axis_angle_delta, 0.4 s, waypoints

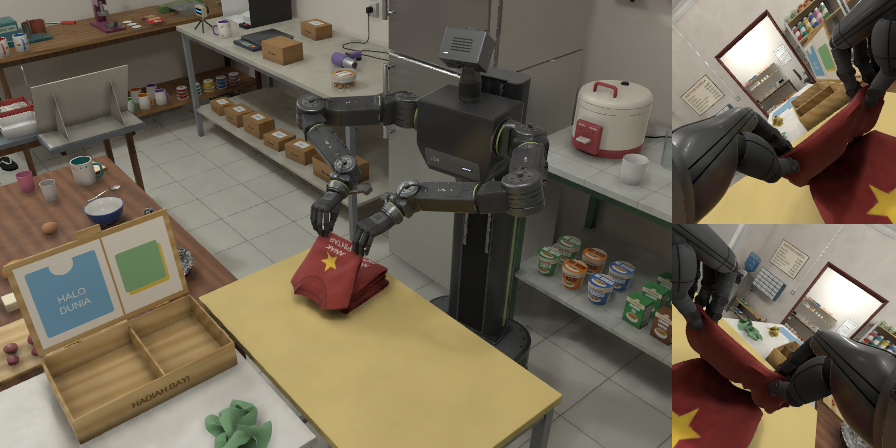R 579 -105 169, 42 17 -89, 89 12 44, 1, tips 15 29 105, 19 43 106, 6 43 105, -10 36 101, -23 40 92. L 582 13 169, 42 -19 -89, -88 16 -45, 2, tips 13 -28 105, 18 -43 106, 3 -43 106, -11 -40 102, -23 -40 92. Base. Camera 1643 969 1138, -61 -59 -53, -68 74 -4

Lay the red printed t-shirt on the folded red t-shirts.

right position: -4.6 0.1 -4.5; rotation: -0.06 -1.00 -0.01 6.4; gripper: 0.0; thumb: 0.3 3.6 -2.1; index: -0.4 -2.3 -1.3; middle: -0.1 -0.9 -0.5; ring: 0.1 -0.2 -0.1; little: 0.1 -0.1 0.0
left position: -4.7 0.1 -4.6; rotation: -0.03 -1.00 0.02 6.5; gripper: 0.0; thumb: 0.5 -3.9 -2.2; index: -0.3 2.4 -1.3; middle: 0.1 1.2 -0.6; ring: 0.1 0.1 0.0; little: 0.0 0.0 0.0
base: 0.0 0.0 0.0
